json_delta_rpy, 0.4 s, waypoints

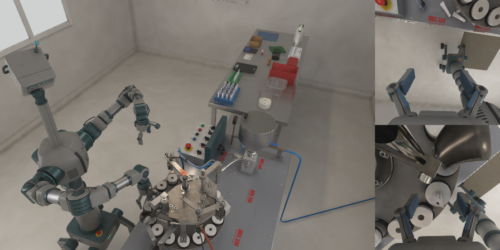R 541 -7 33, 18 -18 -97, -71 -71 -1, 84. L 392 292 211, 0 0 -100, 0 -100 0, 96. Base. Camera 1009 -682 1297, -25 71 -66, 94 33 -1

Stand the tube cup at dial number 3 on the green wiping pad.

{"right": {"position": {"x": 1.9, "y": -2.3, "z": -11.4}, "grip": 0.46}, "left": {"position": {"x": -0.2, "y": -0.1, "z": 0.1}, "rotation": {"roll": 0.1, "pitch": -0.1, "yaw": 0.0}}, "base": {"forward": 0.1, "left": 0.0, "turn_left": 0.0}}
